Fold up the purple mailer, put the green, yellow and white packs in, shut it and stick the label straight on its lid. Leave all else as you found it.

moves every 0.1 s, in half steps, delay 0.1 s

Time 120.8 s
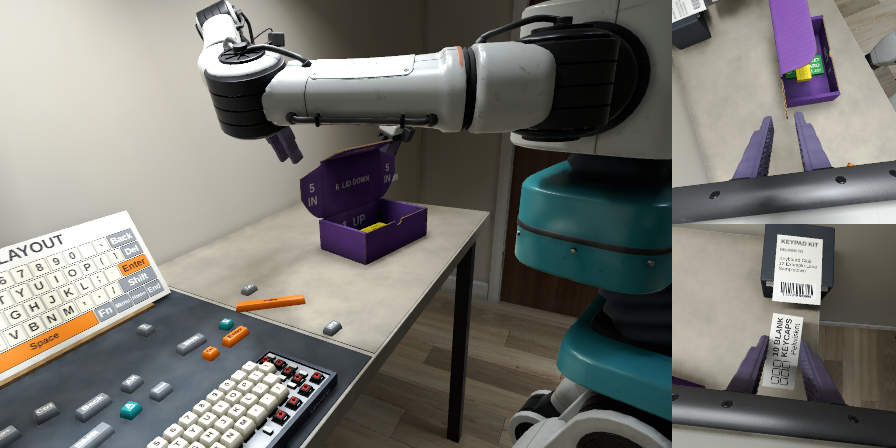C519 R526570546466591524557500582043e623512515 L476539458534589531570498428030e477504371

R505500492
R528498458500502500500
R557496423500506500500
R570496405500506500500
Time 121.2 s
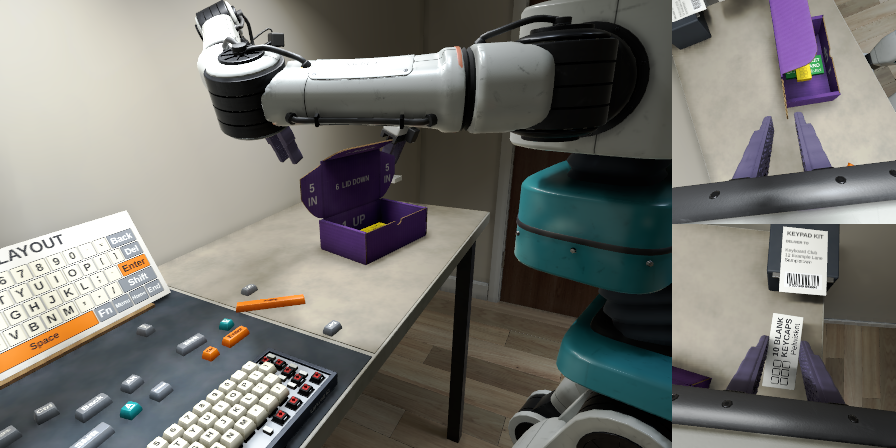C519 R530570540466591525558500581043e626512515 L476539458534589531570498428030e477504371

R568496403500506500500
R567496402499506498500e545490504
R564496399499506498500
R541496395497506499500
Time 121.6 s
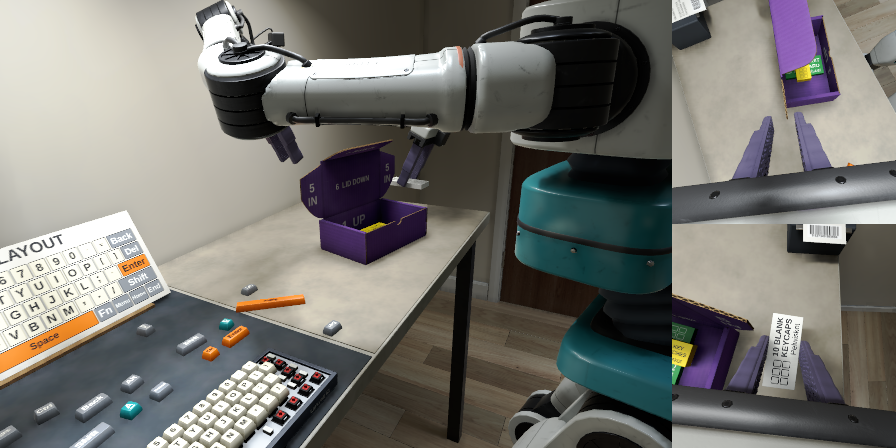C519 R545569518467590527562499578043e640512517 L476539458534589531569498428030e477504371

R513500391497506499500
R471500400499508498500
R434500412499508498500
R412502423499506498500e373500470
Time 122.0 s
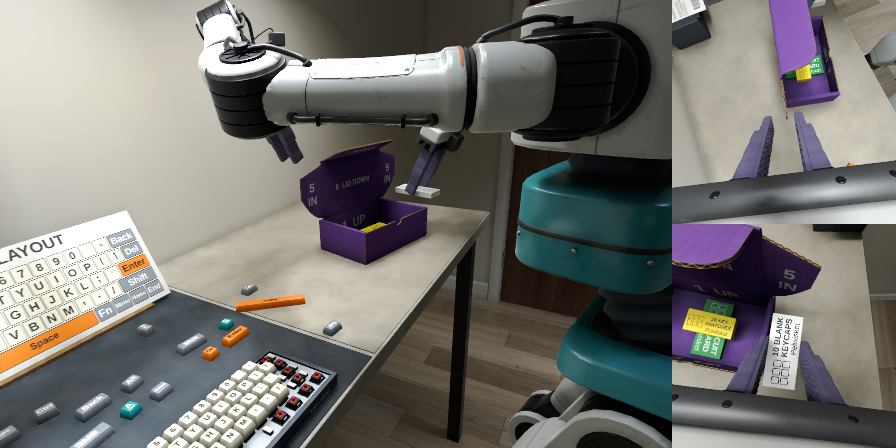C519 R543568496468590529566500575043e632513516 L476539458534589531569498428030e477504371

R405504430499504498500e379494460
R404506436498504501500e389500450
R411516441498504501500
R442540461
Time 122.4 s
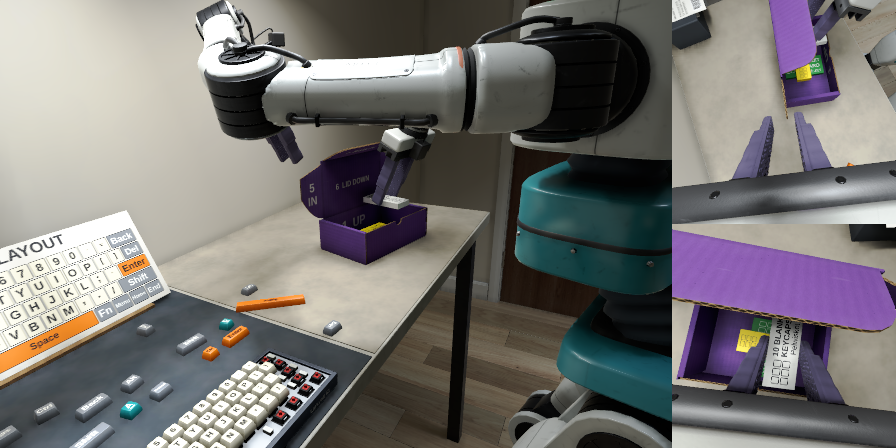C519 R522570481471591529569499572043e604512508 L476539458533589531570498428030e477504371

R476560485
R494556499499500503500
R498538501501500502518
R500520500
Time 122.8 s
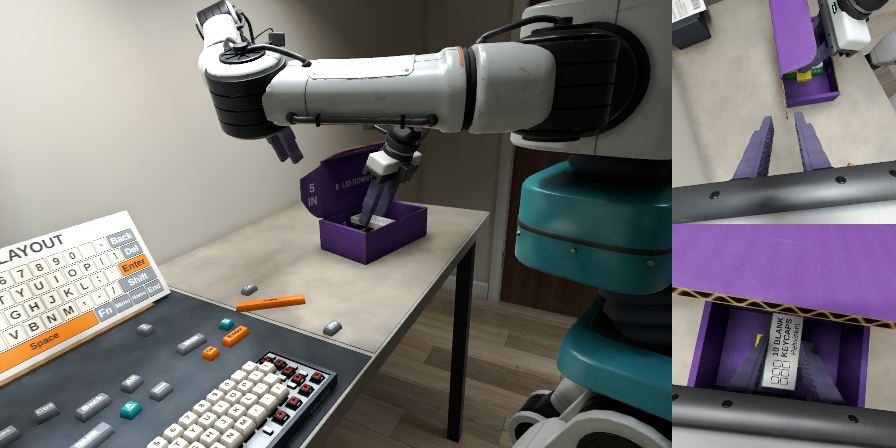C519 R517581478471591530570499571043e597518502 L476539458534589531569499428030e477504371

hold
hold
hold
hold
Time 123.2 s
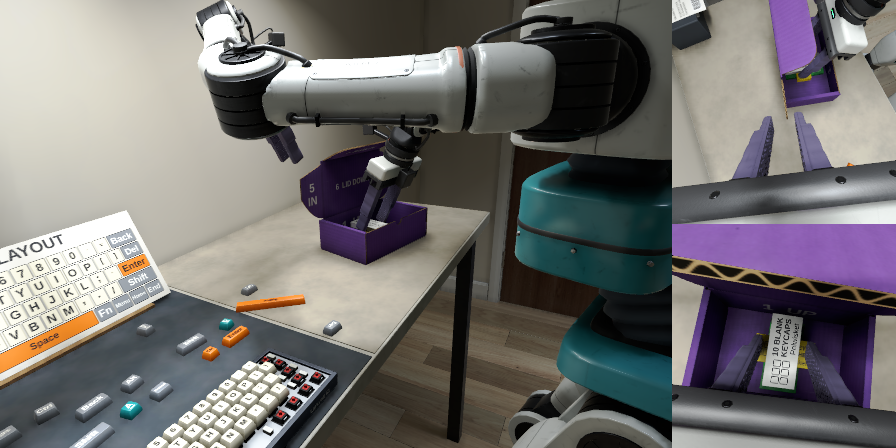C519 R517582477470591530570499572061e597519502 L476539458534589531570498428030e477504371

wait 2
R518452491499496498500
R536408489498488497469
R545404518497464492500
R550420556496440486500
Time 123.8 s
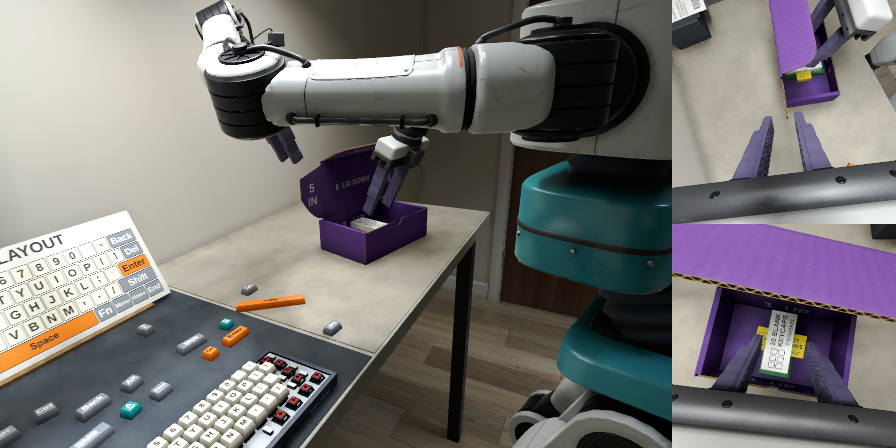C519 R521570476470592526564499577061e599514505 L476539458534589531569498428030e477504371

R550432577493426485500
R549436583491420489500
R547438584492420495500
R547438584494418502500
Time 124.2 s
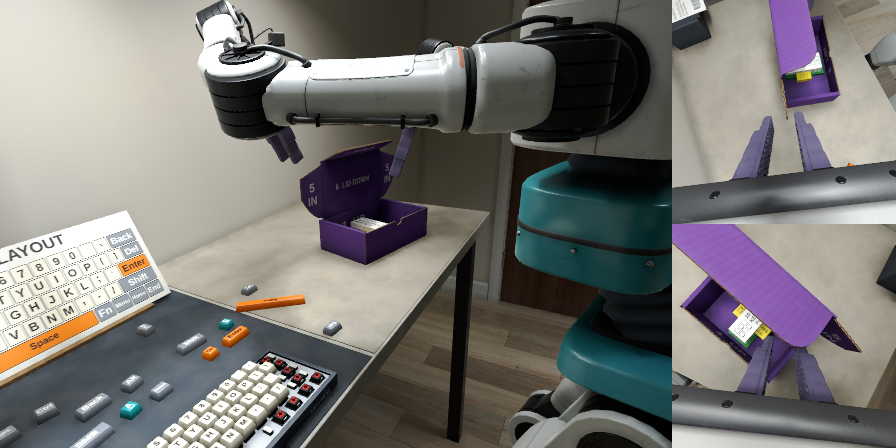C519 R533555493469595503513501599030e621507514 L476539458534589531570498428030e477504371

R543440584494418506500
R532444582495418510500
R501462571495424515500
R471478559496432517500
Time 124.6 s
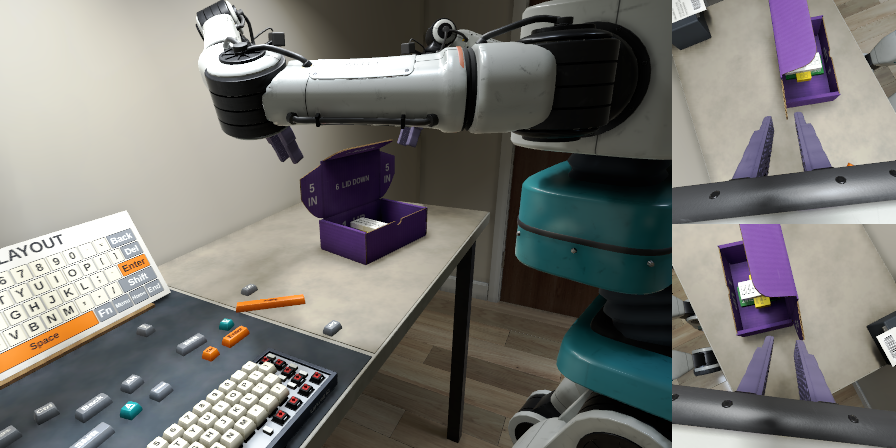C519 R541541511468592478453504588030e633505517 L476539458534589531570499428030e477504371

R467490541496450512500
R483496518499476506500
hold
hold
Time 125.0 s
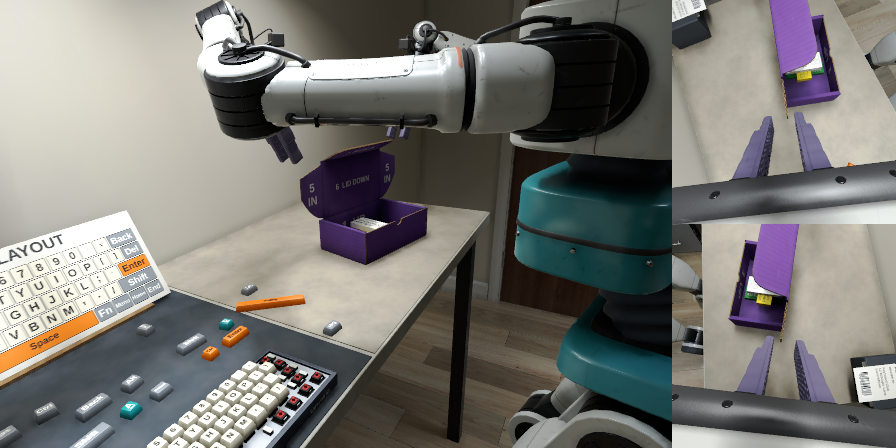C519 R537539518469589466428502570030e623504515 L476539458534589531570498428030e477504371

R498502501
hold
R497512495 L508518505
R492534484501504502500 L522552512500498500500
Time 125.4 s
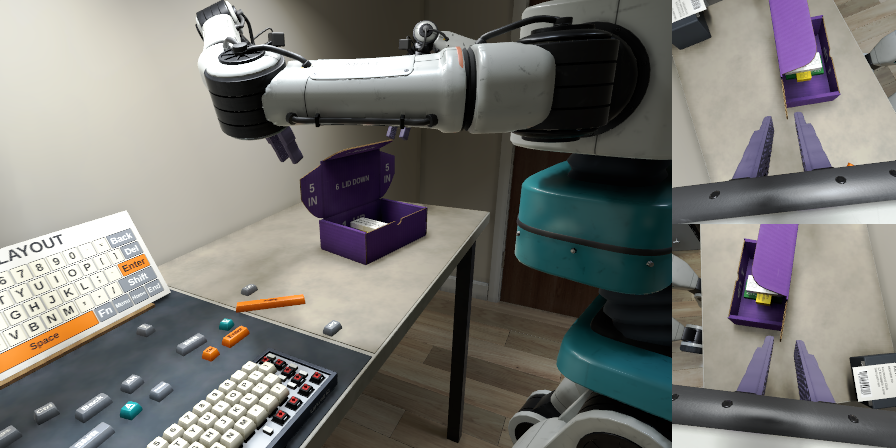C519 R536540518469589467429502570030e623504515 L476539458534589531570499428030e477504371

R486550478501506502500 L529576519
R483554478 L531580525
R483554478500502500500 L523560521
R481554479 L511528510
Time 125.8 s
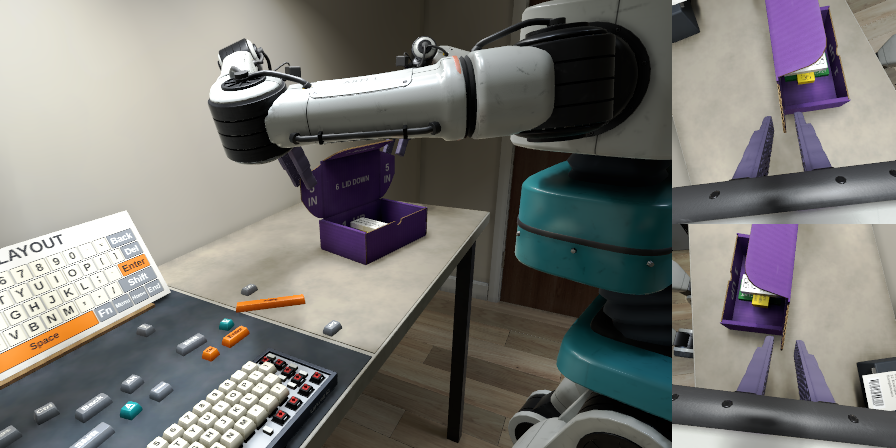C519 R533550513468589468431501572030e625509515 L483555462533589531570498429030e477511370

R486540485500500500470 L501504502503500501470
R495518492
L500500500500500500500
hold
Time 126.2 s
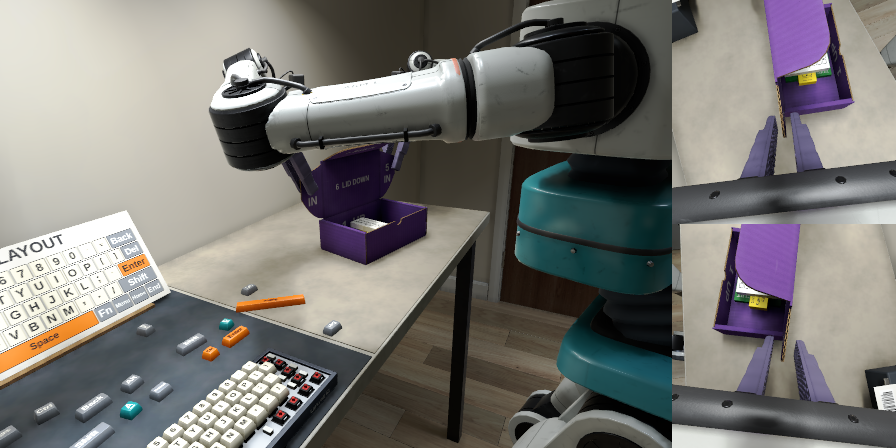C519 R531557511468589468431501572028e624513515 L483557463533589532570499429009e477513370

L500500500
hold
R500500500500506500500 L501500497500494500500
R502500496500514500500 L504500495500484500500
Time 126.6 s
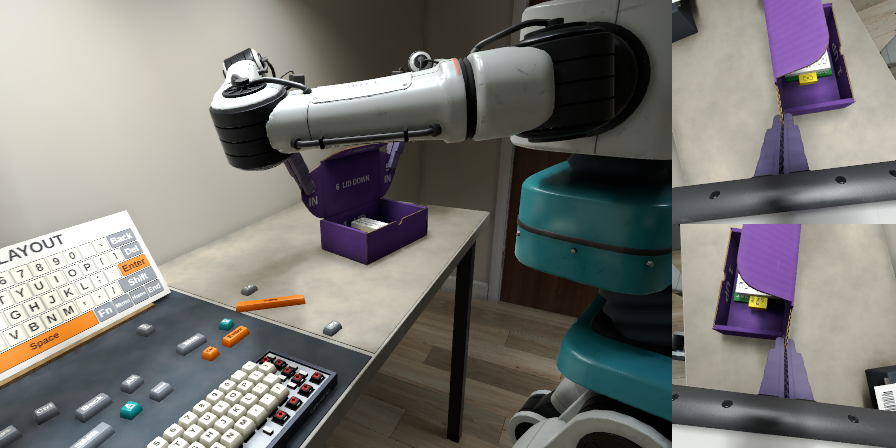C519 R531557511468589468431501573002e624513515 L483557463533589532571499429002e477513370

R507500493500528500500 L507500493500470500500
R510500489500544500500 L512500492499456498500
R509500485500558500500 L518500491497442499500
R509500480500568500500 L522500490498428501500
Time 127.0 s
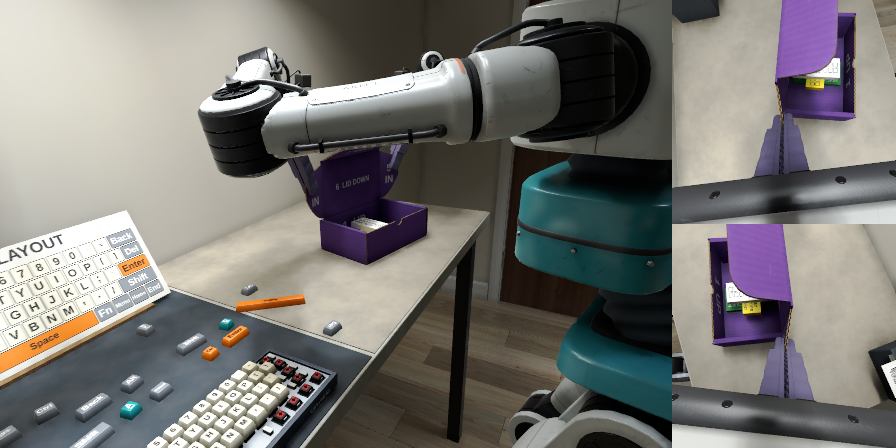C519 R532557509461589478453501588002e630514516 L485557462523589540587500451002e476513363

R507500474502576499500 L526500493500422500500
R505500471500578500500 L527500497500420500500
R501500473501578502500 L529502500501420502500
R499502472503578505500 L530504502504420502500
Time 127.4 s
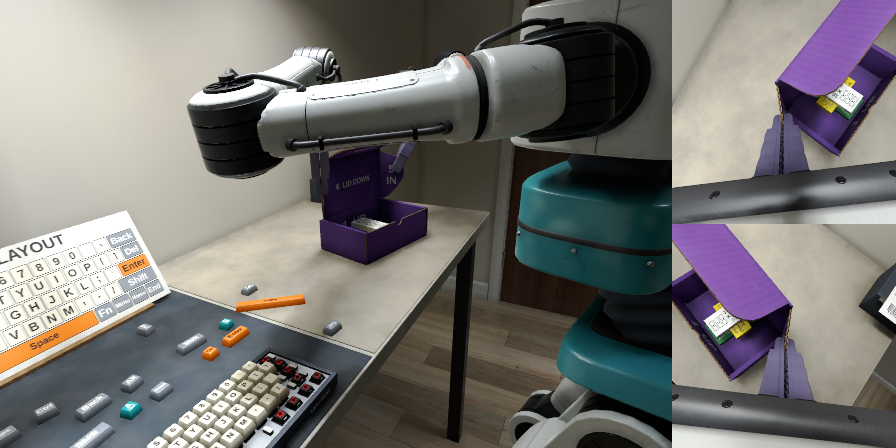C519 R534557503454589505510499600002e637513516 L491557460495588546600501509002e476512357

R497506469505576511500 L531506504510420505500
R497508469508576516500 L530508507514420507500
R499512472510566522500 L529512505521434510500e516514580
R504516476516544528500 L527518497528456518500e516524554
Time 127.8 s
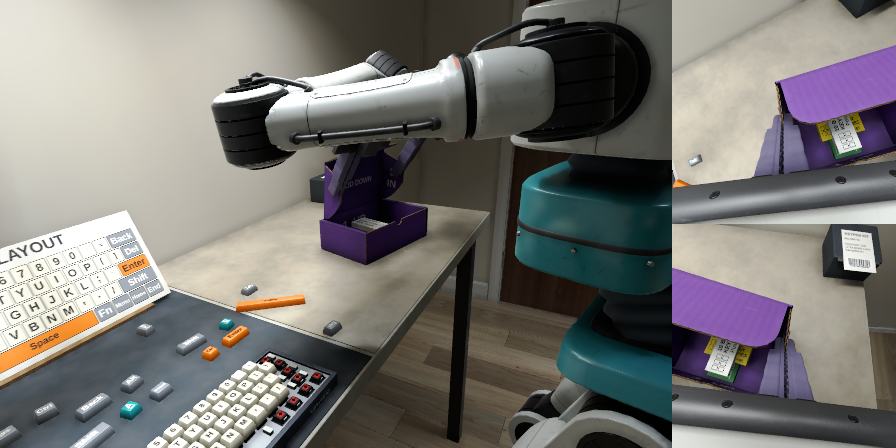C519 R533558497457583537564498577002e625513515 L497558461462582542576502565002e477513371

R511522476523524532500 L522522490531476525500e513524535
R516526480529510534500e486522493 L519526485532490532500e506508524
R514526484527502530500e483494496 L516526487528498529500e505498523
R507522486520498523500e471468495 L513522491521500522500e508488531
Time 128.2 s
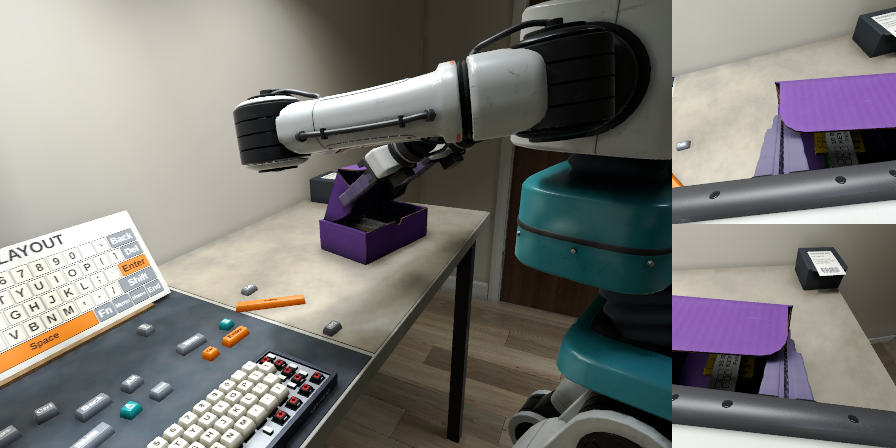C519 R536563492446560559575503566002e618519512 L502563458440560554565497576002e480517380

R504518483514498517500e440420484 L514518496515502516500e515444557
R503514493509498511500e436406479 L506512498509502511516e519424559
R501506497e468444487 L501506502502502503500e509452532
R500502500499498498500 L499502503
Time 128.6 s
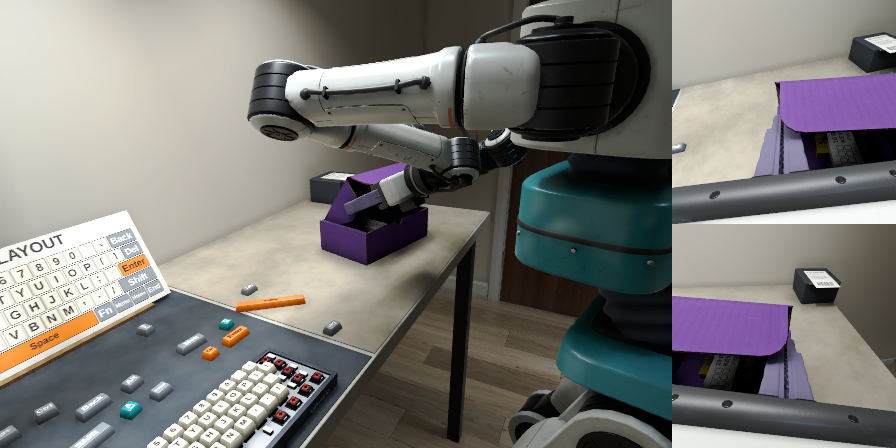C519 R537566491439545565574504567002e607506510 L504566457434545560565495575002e483508390

hold
hold
hold
hold
hold
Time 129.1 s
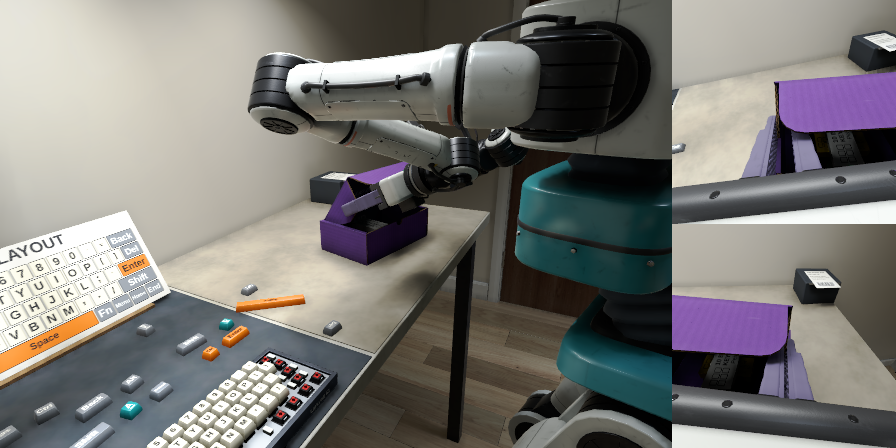C519 R537566491439546565574504567002e606504509 L504566457435546560566496575018e484506391

L507494493e504490509
L525482479e515468526
L536476472e522458538
R499504503 L534478471e527462538
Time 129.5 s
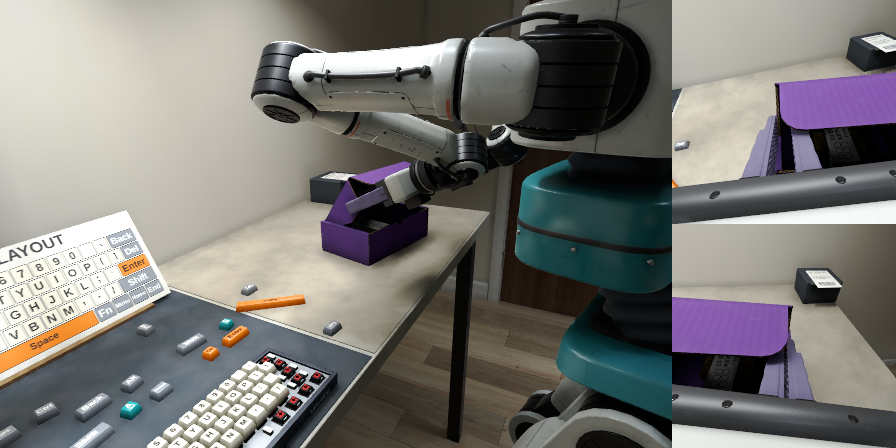C519 R537566490439546564574504567002e607504509 L507563454435546560566496575018e485502393

L516484470490496492500e511444510
L489494464471492478500e491414456
L469490463454500473507e475402399
L460474468444520476500e477406362
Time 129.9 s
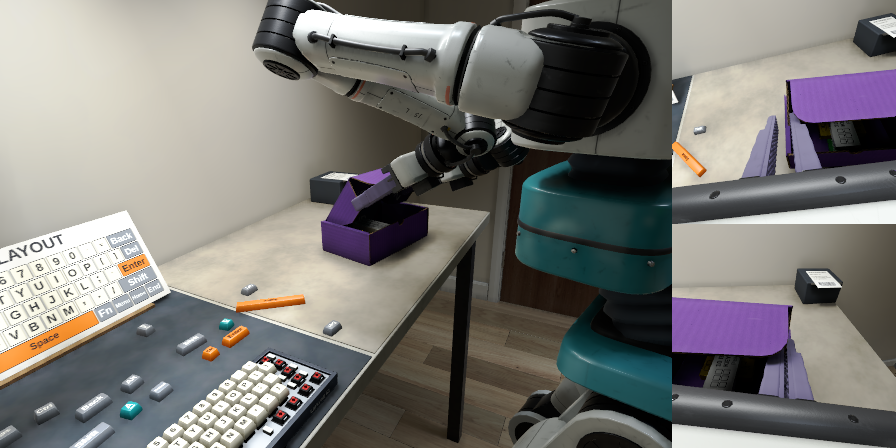C519 R537566490438545564574504567002e607504509 L508560447438560550564501577018e487489393

L463460479440536481500e490422366
L477452491444548486500e502446401
L492448503447556489500
L499450510449562488500
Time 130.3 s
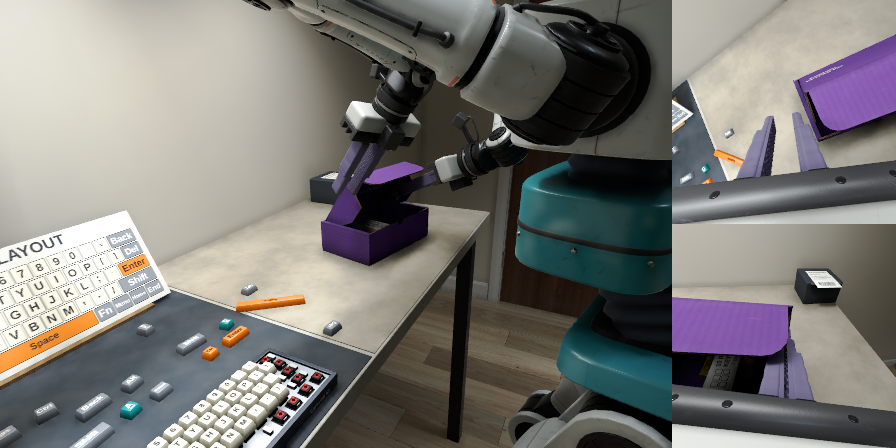C519 R537566490438546564574504567002e607504509 L501551443458584534584521550025e484472367

L506454517451568487525
L516464528456574488500
L528476539462576486500
L539488549467578486500
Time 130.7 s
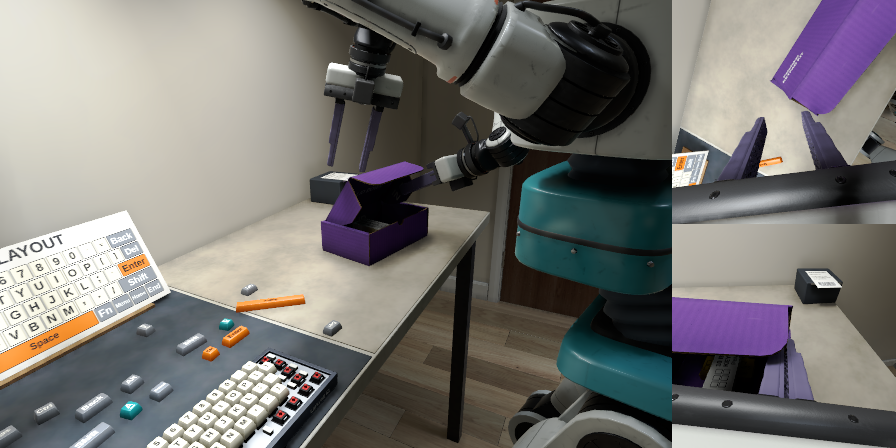C519 R537566490438546564574504567002e606504509 L504541448480596518597521493050e485469367

L545498559472580487500
L549518573477574486500
L549534576481562486500
L532526549490538492500
